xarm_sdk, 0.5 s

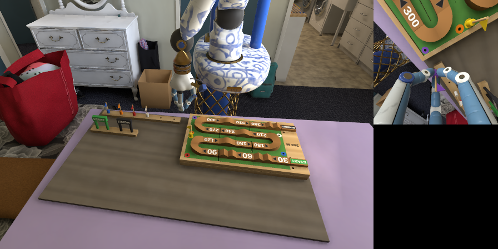R 313 -163 88, 0 0 -100, 42 -91 0, 7, tips 0 -11 146, 10 5 147, -10 6 147. Base. Camera 1018 -97 594, -76 -5 -65, -7 100 0
arm.set_servo_cartesian([313.4, -163.0, 87.7, 179.9, 0.0, 24.9])
arm.set_gripper_position(42)
arm.move_thumb(0.0, -11.5, 146.1)
arm.move_index(9.7, 5.4, 146.5)
arm.move_middle(-10.4, 6.2, 146.6)
base.move(0.0, 0.0, 0.0)

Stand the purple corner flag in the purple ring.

arm.set_servo_cartesian([315.9, -117.1, 75.7, 179.9, 0.0, -5.1])
arm.set_gripper_position(0)
arm.move_thumb(0.0, -4.0, 142.6)
arm.move_index(-0.7, 0.1, 141.0)
arm.move_middle(0.0, -0.3, 141.1)
base.move(-0.1, 0.3, 0.0)
